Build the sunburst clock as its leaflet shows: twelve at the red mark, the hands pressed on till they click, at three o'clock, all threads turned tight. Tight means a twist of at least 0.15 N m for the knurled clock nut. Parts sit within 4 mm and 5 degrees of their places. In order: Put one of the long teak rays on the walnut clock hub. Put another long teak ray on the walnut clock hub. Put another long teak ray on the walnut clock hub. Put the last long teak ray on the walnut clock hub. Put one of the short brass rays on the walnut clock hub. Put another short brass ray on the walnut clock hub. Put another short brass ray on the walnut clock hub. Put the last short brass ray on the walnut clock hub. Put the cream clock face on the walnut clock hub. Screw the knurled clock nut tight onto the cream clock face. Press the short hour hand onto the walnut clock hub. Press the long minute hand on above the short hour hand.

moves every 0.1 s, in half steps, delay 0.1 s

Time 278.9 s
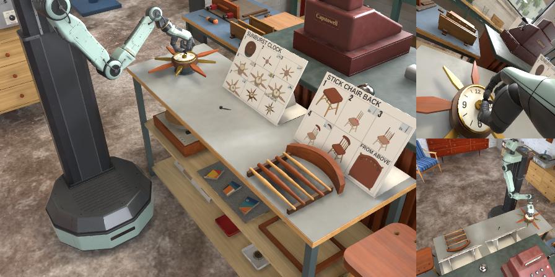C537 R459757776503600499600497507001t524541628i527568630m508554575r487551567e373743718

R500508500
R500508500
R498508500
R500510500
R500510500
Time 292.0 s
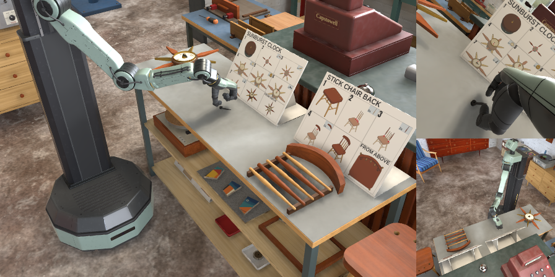C537 R506773675500600501578499563013t522534628i523579630m508553589r487548579e403730670

R500500498500500498500
hold
hold
hold
R491514511
R484528518498500500500
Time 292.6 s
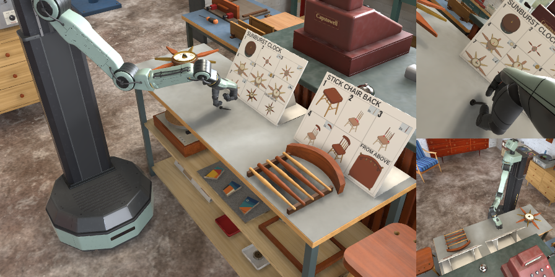C537 R507773674501600502578498563013t522534628i523579630m508553589r487548579e403730670

R484534518
R490528513
R495526507
R498524502
R500514500
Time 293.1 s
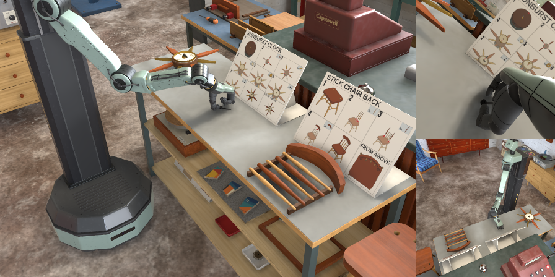C537 R504781678501600501578499563013t522534628i523579630m508553589r487548579e399734672

hold
hold
Rt500501500i500499500
Rt500504500i500496500
hold
Rt500504500i500496500
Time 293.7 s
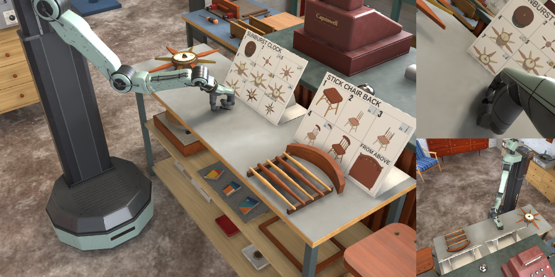C537 R504782678501600501578498563008t522537628i524576630m508553589r487548579e399734672

Ri500496501
Ri500496501
Rt500502501i500496501
Rt500502500i501495500
Rt500503500i501495500
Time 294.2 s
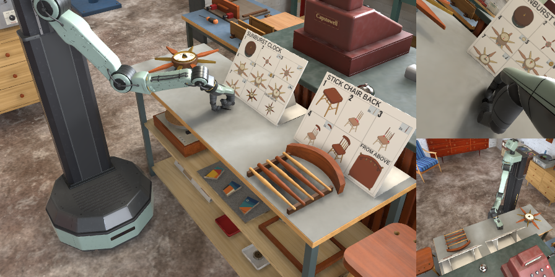C537 R504782678502600501578498563003t522540629i524570631m508553589r487548579e399734672

Rt500501499i500498499
Rt501506497i501495497m500500498r500500498
Rt502511494i502490494m500500496r500500496
R500500500t501513494i502489494
R500492500t501513494i502488494m500500496r500500496
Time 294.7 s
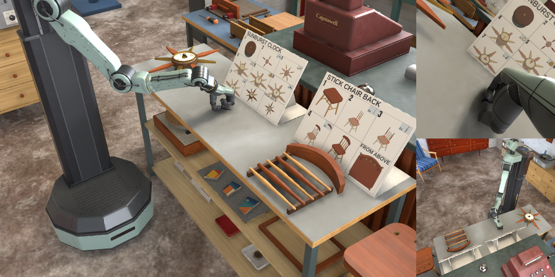C537 R504782678501600501578498563000t523541628i525569630m508553586r487548577e399734672

R500480500i502487494m500500496r500500497
R500466500m500500496r500500497
R500460500t502513494m500500496r500501497
R500474500
R500492500m500500496r500501497
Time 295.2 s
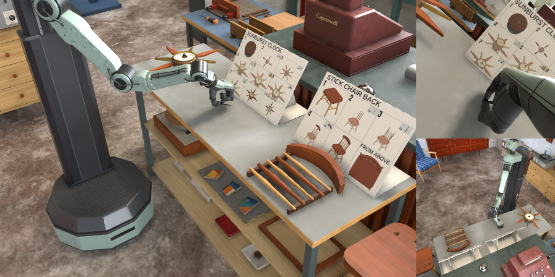C537 R504775678502600500578498563000t522541628i524569631m508553580r487549571e399733672

hold
Rm500501497r500501497
R495498506500498500500
R482490538500488500500
R467482575500478500500i503487492m500501499r500501499
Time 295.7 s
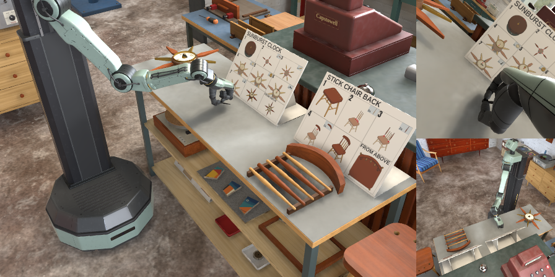C537 R502774681501600501575498566001t522541628i524569631m508554576r487550568e399734673

R461478590500476500500
R461476592500476500500
R461474590500474502500
R462470588502474502500
R462466588502476502500
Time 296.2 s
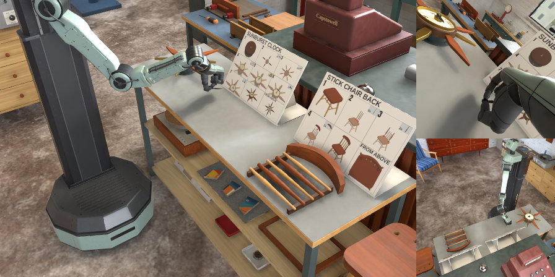C537 R491767706502600501558498582001t523541628i526569631m508555576r487551567e395737682

R462462588500476502500
R462458586500476500500
R462456584502476500500
R462454584502476502500
R464454584502476502500
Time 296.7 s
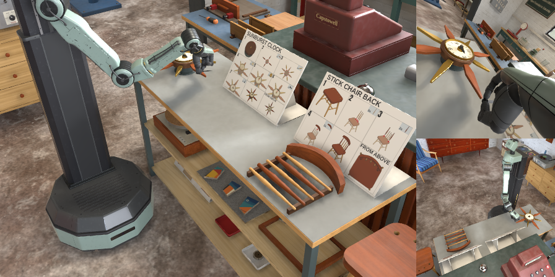C537 R481757727502600501540498592001t523541628i526569631m508555576r487551567e395737689

R464460584502476502500
R464464584500476502500
R464472586500476500500
R462484588502476500500
R462498588502476502500
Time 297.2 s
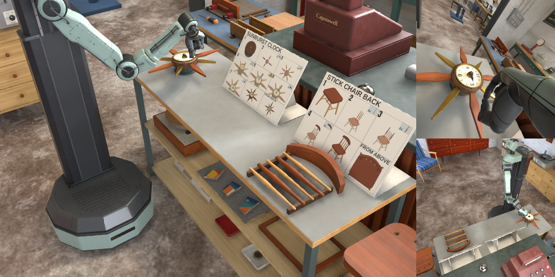C537 R470747753501600501516499599001t523541628i526569631m508555576r487551567e398734702

R462508588502476502500
R461516590502476500500
R462520584502476500500
R473526561502482500500
R484528534502492500500
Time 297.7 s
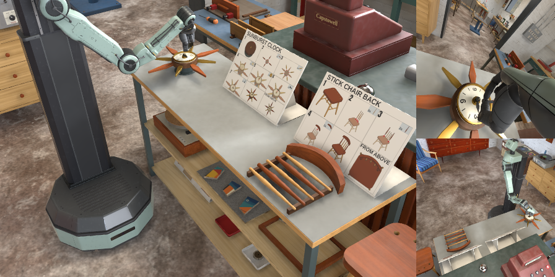C537 R460752776500600501494499600001t523541628i526569631m508555576r487551567e397732712

R495522511
R500510502t502513495
R500504500500500500500
hold
hold
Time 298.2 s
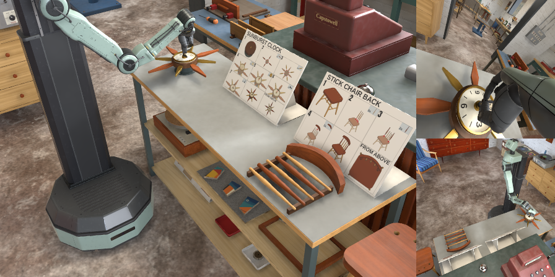C537 R459755777500600502493498600001t523542629i526569631m508555576r487551567e396733712

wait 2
R500500498500500498500
R500502498500502498500
R498506498500506498500
R498506498500506498500
R500506498498504498500
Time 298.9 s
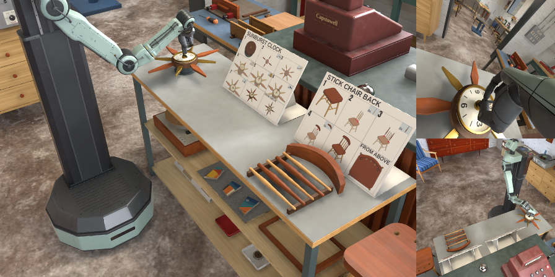C537 R459756777501600502496498600001t523542629i526569631m508555576r487551567e394734711

R500506500
R500506500
R500506500
R500508500
R500512498t503512494i501486491
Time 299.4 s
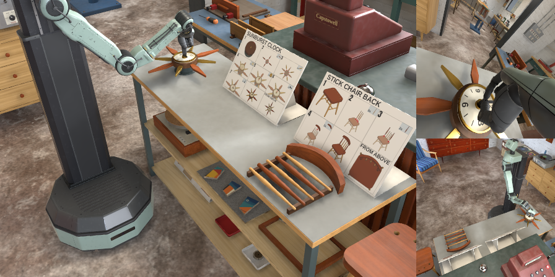C537 R459757777502600501497499600001t523542629i526569631m508555576r487551567e394734712

R498510498
R498506498
hold
R500500500
hold
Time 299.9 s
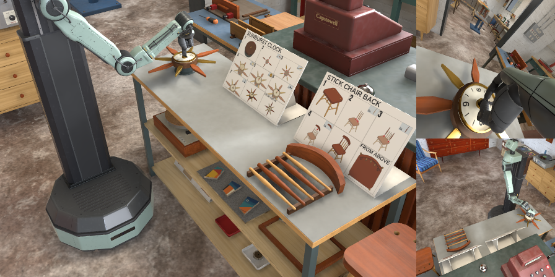C537 R459758777502600501497499600001t524541629i524568630m508555576r487551567e393734711

hold
hold
hold
hold
R498500500500492500500t501515493i503485491
R498500500500484500500t502519490i504481488
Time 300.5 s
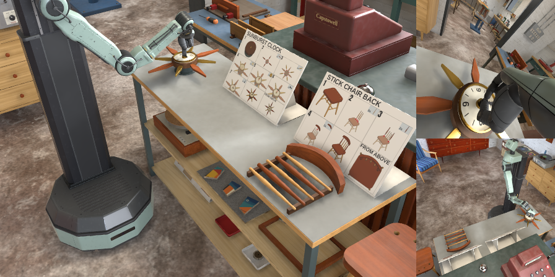C537 R459758777502600501495499600001t524541629i525568630m508555576r487551567e394734712

R498500500502480500500t502520490i504480487
R498502500500480500500t502521489i503479486
R498502500500484500500i504479486
R500502500500490500500
R500502498500494502500
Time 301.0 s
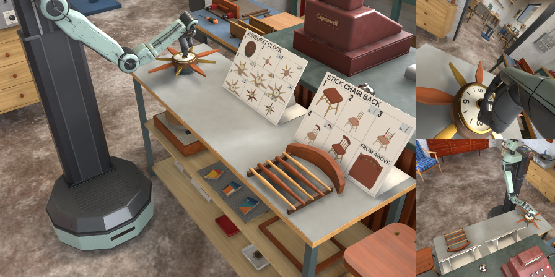C537 R459758777502600502479499598001t524542629i525569631m508555576r487551567e397731713

hold
R500506498
R500510498
hold
hold
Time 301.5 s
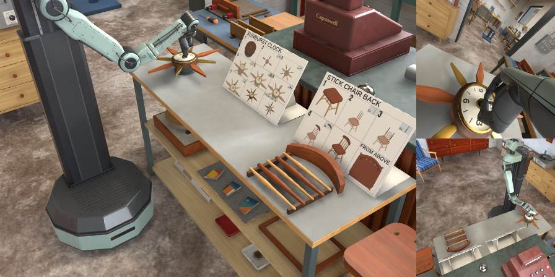C537 R459758777501600502478499598001t524542629i525569631m508555576r487551567e398731713

R500510500
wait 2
R500506498
R500500498
R500500498500506500500
R500502498500512498500
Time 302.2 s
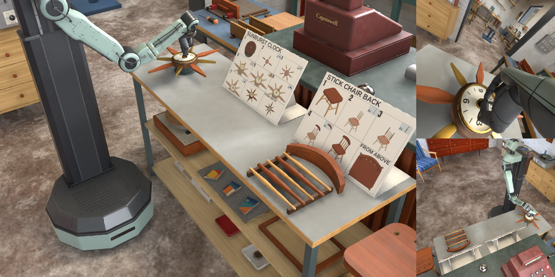C537 R459758777501600501479499598001t524542629i525569631m508555576r487551567e397731713

R498502498500512498500
R498502500500506500500
R500506500
R500510500
hold
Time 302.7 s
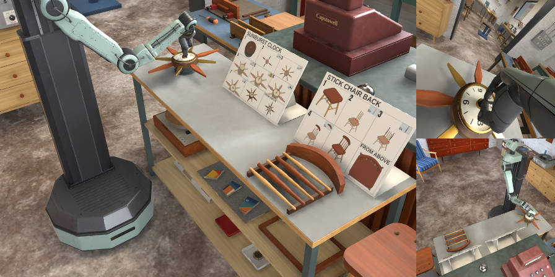C537 R459758777501600502485498599001t523542629i525569631m508555576r487551567e396732712

R500510498
hold
hold
hold
R500514500
R500518500
